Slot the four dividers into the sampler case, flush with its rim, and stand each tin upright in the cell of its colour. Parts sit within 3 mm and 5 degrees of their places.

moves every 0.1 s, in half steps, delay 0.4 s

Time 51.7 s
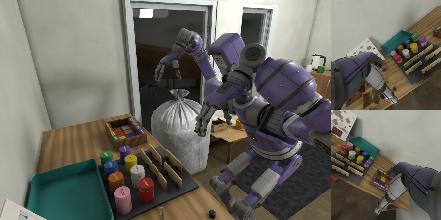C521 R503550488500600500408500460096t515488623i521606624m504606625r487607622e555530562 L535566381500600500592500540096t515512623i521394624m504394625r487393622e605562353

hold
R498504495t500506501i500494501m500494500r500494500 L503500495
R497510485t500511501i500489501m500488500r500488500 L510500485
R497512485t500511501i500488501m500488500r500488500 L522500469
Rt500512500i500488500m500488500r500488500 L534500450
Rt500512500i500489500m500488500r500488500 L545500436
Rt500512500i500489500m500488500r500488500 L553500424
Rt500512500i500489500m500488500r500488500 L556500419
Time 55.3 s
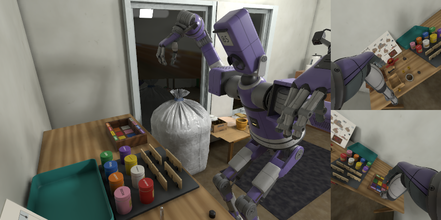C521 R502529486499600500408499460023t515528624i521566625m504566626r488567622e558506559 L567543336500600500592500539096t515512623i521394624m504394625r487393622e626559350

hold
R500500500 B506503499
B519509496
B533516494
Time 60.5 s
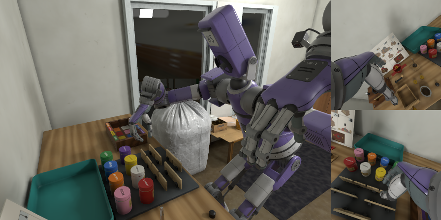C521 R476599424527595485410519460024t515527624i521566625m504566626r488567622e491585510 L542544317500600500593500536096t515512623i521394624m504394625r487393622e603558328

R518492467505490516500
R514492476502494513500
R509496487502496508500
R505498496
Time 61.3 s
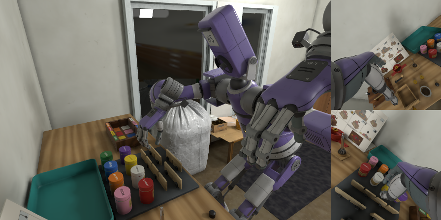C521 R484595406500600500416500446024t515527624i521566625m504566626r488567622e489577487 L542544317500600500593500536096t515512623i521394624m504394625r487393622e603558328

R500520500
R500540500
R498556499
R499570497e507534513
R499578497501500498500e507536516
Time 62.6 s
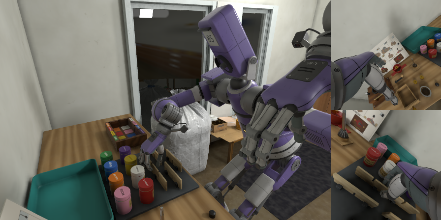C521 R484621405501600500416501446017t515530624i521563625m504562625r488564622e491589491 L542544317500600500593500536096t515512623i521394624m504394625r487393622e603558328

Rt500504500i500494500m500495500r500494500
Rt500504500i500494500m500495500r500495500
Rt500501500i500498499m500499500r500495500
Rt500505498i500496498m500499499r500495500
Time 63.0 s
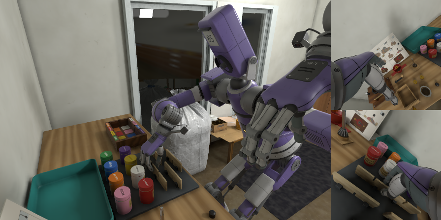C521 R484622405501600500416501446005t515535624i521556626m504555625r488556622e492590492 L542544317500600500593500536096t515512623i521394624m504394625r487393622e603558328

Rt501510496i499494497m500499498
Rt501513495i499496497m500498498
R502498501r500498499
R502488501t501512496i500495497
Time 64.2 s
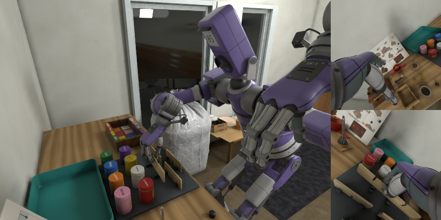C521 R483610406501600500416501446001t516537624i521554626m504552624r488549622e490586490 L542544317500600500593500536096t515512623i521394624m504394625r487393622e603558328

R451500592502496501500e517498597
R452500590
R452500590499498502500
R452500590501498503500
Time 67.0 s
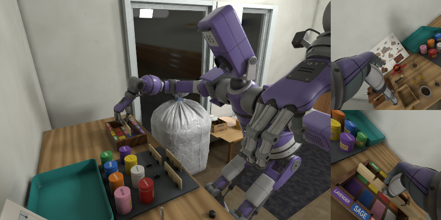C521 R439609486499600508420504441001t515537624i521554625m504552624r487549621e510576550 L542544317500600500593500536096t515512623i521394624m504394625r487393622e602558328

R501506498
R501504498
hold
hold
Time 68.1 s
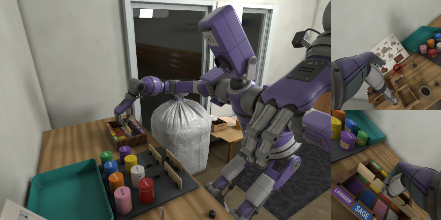C521 R440611486499600507420504441001t515537624i521554625m504552624r487549621e510577550 L542544317500600500593500536096t515512623i521394624m504394625r487393622e603558328

R499506502497500498500m500497499r500499500
R499506502497500498500
R499508502
R500508500
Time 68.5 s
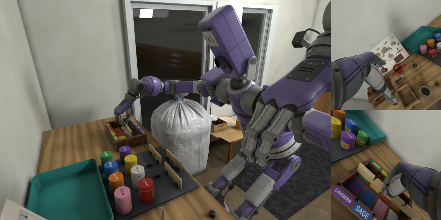C521 R440611486500600507420504440001t515537624i521554625m504552624r487549621e510577550 L542544317500600500593500536096t515512623i521394624m504394625r487393622e603558328

R500510500
R500510500
R500510500
R500510500
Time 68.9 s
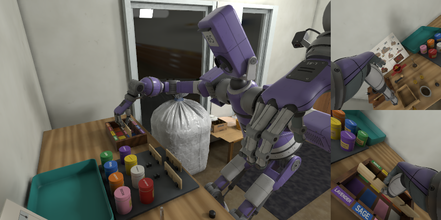C521 R439613486501600505420504440001t515537624i521554625m504552625r487550622e510578550 L542544317500600500593500536096t515512623i521394624m504394625r487393622e603558328

R501510498
R501510498
R501510498
R501512498
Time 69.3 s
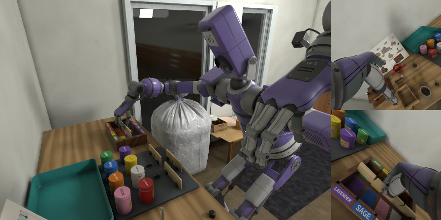C521 R439615487501600505420504440001t515537624i520554625m504552625r487550622e511578550 L542544317500600500593500536096t515512623i521394624m504394625r487393622e603558328

R500512500
R500510500
R500510500
R500510500
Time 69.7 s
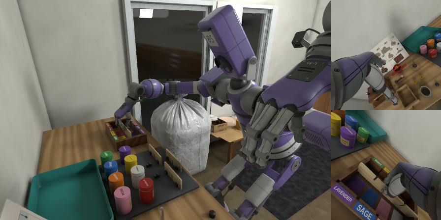C521 R439617486501600505420504440001t515537624i520554625m504552625r487549622e511579550 L542544317500600500593500536096t515512623i521394624m504394625r487393622e603558328

R500510500
R500510500
R500510500e503494504
R500508500
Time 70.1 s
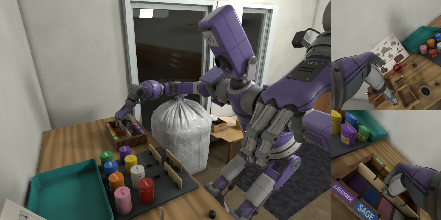C521 R439619486501600505420504440001t515537624i520554625m504552625r487549622e511579550 L542544317500600500593500536096t515512623i521394624m504394625r487393622e603558328

R500504500
hold
hold
Rt500505498i500497499m500499499
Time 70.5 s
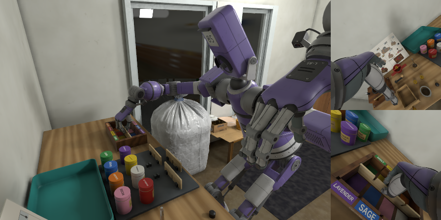C521 R439621486501600505420504440001t515537624i520554625m504552625r487549622e511579550 L542544317500600500593500536096t515512623i521394624m504394625r487393622e603558328

Rt500501500i500500501m500500501r500499500
Rt500499500i500501500m500501500r500501500
Rt500498500i500502500m500502500r500502500
Ri500502499m500503499r500503500
Rt500497500i500503500m500503500r500504500
R500498500t500497500i500504500m500504500r500504500
Rt500499500i500504500m500505501r500509500
Rm500505501
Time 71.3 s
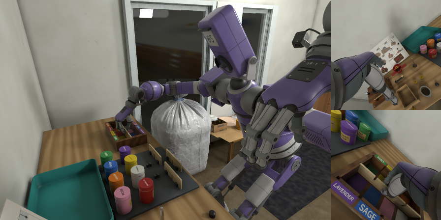C521 R440622486501600505420504440004t515535624i521555626m503553625r487550622e511579551 L542544317500600500593500536096t515512623i521394624m504394625r487393622e603558328

hold
R499494502t500496500i500505500m500506500r500507500
R500482500t500494500i500506500m500506500r500506500
R501460498
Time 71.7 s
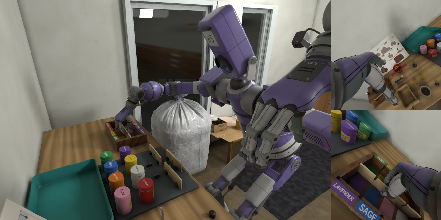C521 R440622486501600505420504440011t515532624i521559625m503557625r487556622e511579551 L542544317500600500593500536096t515512623i521394624m504394625r487393622e603558328

R504434497
R517428482
R540448453498502499500
R558468429497502501500
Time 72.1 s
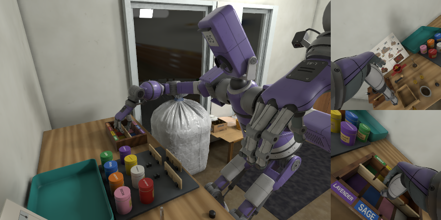C521 R439620486501600505420504440019t515530624i521564625m503564625r487565622e511578551 L542544317500600500593500536096t515512623i521394624m504394625r487393622e603558328

R565488419497502501500
R568498419498504499500
R568502419498504499500e475508468
R569500417497504501500e471508461
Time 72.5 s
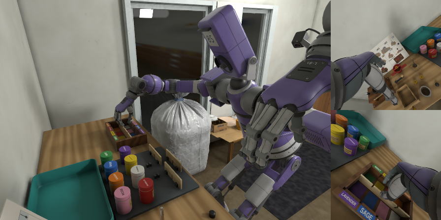C521 R444607482501600504419504441024t515527624i521566625m503566625r487567622e509576549 L542544317500600500593500536096t515512623i521394624m504394625r487393622e603558328

R569500417e467512452
R569502417497502501500
R569500417496504500500
R560510428
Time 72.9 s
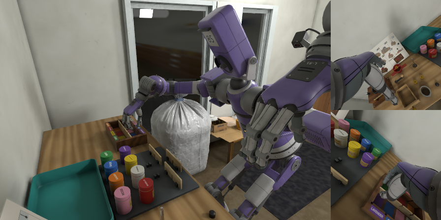C521 R459605464501600503418502443024t515527624i521566625m503566625r487567622e505578544 L542544317500600500593500536096t515512623i521394624m504394625r487393622e603558328

R547532444
R531542465
R512538486
R501526498
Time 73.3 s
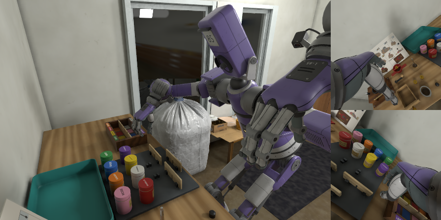C521 R474605446500600501416500445024t515527624i521566625m503566625r487567622e497581531 L542544317500600500593500536096t515512623i521394624m504394625r487393622e603558328

hold
R500502500
R500500500500502500500
hold
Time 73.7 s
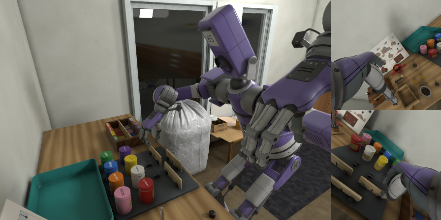C521 R481613437500600500416500445024t515527624i521566625m503566625r487567622e496587524 L542544317500600500593500536096t515512623i521394624m504394625r487393622e603558328

hold
R500506500
R500514500
R499528502
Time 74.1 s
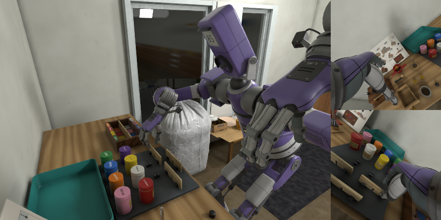C521 R481614437500600500416500446024t515527624i521566625m503566625r487567622e496587524 L542544317500600500593500536096t515512623i521394624m504394625r487393622e603558328

R499534502499502502500t500503500i500497500m501497500r500496500
R500530500t500505500i500495500m501495500r500494500e505508507
R500518500m500495500
R500508500t500504500i500495500m500495500r501494500
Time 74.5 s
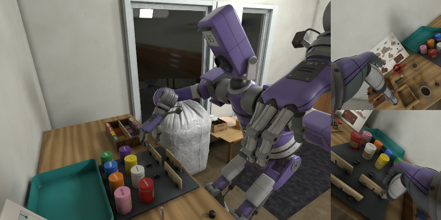C521 R481616437500600500416500446024t515527624i521566625m503566625r487567622e496588524 L542544317500600500593500536096t515512623i521394624m504394625r487393622e603558328

Rt500503500i500495500m500495500r500494500
Rt500503500i500495500m500495500r500494500
Rt500504500i500495500m500495500r500494500
Rt500504500i500495500m500495500r500495500
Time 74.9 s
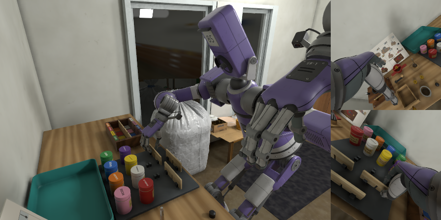C521 R481621438499600500415499447016t515531624i521562625m504562625r487561622e497590525 L542544317500600500593500536096t515512623i521394624m504394625r487393622e603558328

Rt500504500i500494500m500495500
Rt500501500i500496500m500498500r500498499
Rt501505498i500497498m500499499r500497499
Rt501511496i500495497m500498498
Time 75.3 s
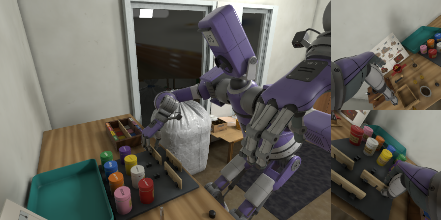C521 R481622438499600500415499447006t515535624i521556626m504556625r487554622e497590525 L542544317500600500593500536096t515512623i521394624m504394625r487393622e603558328

Rt502515494i500493496
Rt501514495r501497499
R500488500i499492497m500497499
R500472500
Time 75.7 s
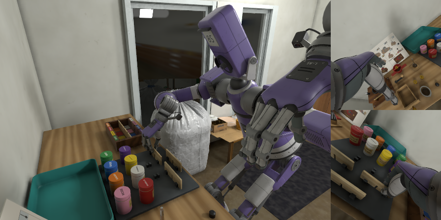C521 R481621438499600500415499447002t515536625i521553626m504553626r487551622e497590525 L542544317500600500593500536096t515512623i521394624m504394625r487393622e603558328

R500446500
R497428505500502500500
R486426522500514500500
R472436542498526499500
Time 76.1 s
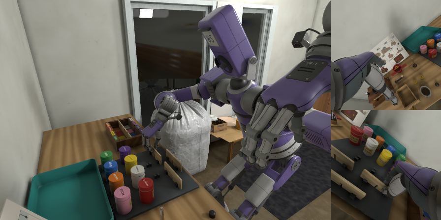C521 R481621438500600500415499447001t515538624i521554625m504553625r487551622e497589525 L542544317500600500593500536096t515512623i521394624m504394625r487393622e603558328

R466464554498532499500
R463486559497536501500e513482535
R462498561497536501500
R459500562499536502500
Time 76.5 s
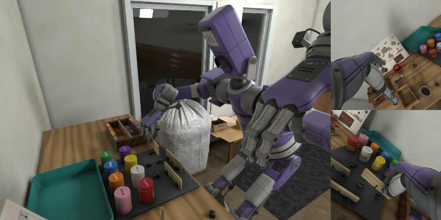C521 R480607440499600499413499450000t515538624i521554625m504552625r488550622e495583524 L542544317500600500593500536096t515512623i521394624m504394625r487393622e603558328

R459500562499538502500
R460500560499538502500
R462500561499538502500
R462500561499538502500
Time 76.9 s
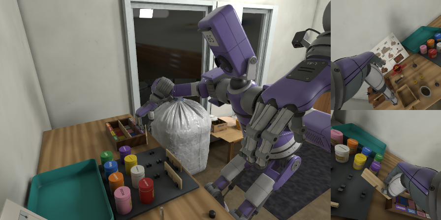C521 R471602454499600497403498477000t515538624i521554625m504552625r488550622e498579533 L542544317500600501593500536096t515512623i521394624m504394625r487393622e603558328

R462500561499536502500
R461500558499536502500e512492520
R461500558499536502500e509490516
R462500561499538502500
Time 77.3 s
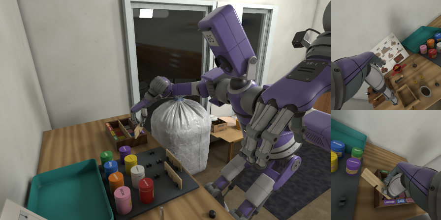C521 R463602465497600497400497502000t515538624i521554625m504552625r488550622e500579537 L542544317500600501593500536096t515512623i521394624m504394625r487393622e603558328

R462500561499538502500
R460500560500536504500
R463500559501536503500
R462500561501538503500t500512496i500491497
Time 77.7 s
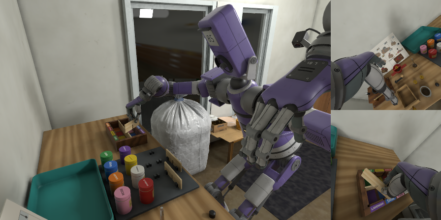C521 R453602480495600497406497533000t515538624i521554625m504552625r488550622e503577542 L542544317500600500593500536096t515512623i521394624m504394625r487393622e603558328

R461500558501536503500
R461502558501536503500
R466508554500534504500e498496499
R471516544501528503500
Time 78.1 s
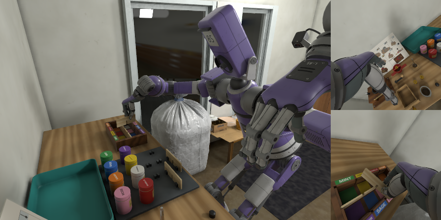C521 R444602493493600498419496558000t515538624i521554625m504552625r488550622e504577543 L542544317500600500593500536096t515512623i521394624m504394625r487393622e603558328

R483522527501516503500
R495526509
R499516502500500500500
hold
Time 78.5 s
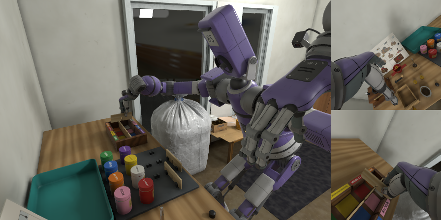C521 R437603504491600499434495575000t515538624i521554626m504552625r488550622e504577542 L542544317500600500593500536096t515512623i521394624m504394625r487393622e603558328

hold
R501500498
hold
hold
